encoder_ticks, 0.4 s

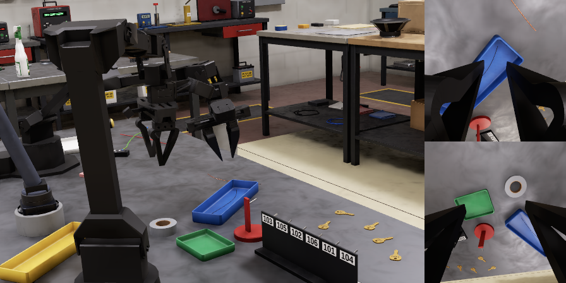R joints 59 -8 108 1 81 61, 215 -206 179, -2 -1 -100, 3 100 -1, 66. L joints 53 54 28 -4 88 -47, 437 -9 94, 15 -10 -98, 97 -16 16, 25. Camera -95 -1285 497, 35 90 -26, 92 -38 -6
2720,1953,3278,2058,2975,2740,66,2652,2665,2369,2006,3049,1516,25

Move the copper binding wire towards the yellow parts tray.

2720,1953,3279,2058,2975,2740,66,2582,2621,2479,2030,3072,1745,25
